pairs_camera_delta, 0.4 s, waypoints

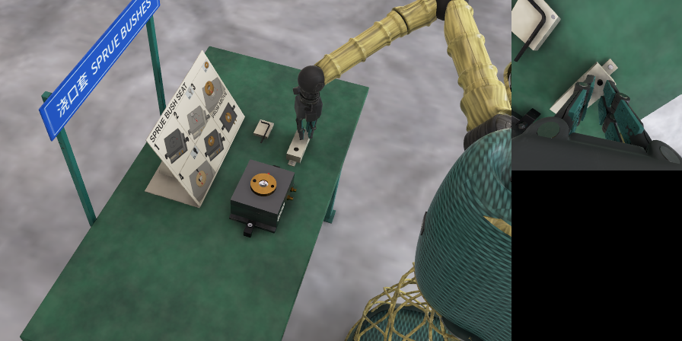R 168 -137 1929, -2 62 78, 98 -12 12, 18. Camera 1477, 2 -62 -78

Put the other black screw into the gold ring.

position x=+1 y=+2 z=+3 rotation rx=+0.0 ry=+0.0 rz=+0.1
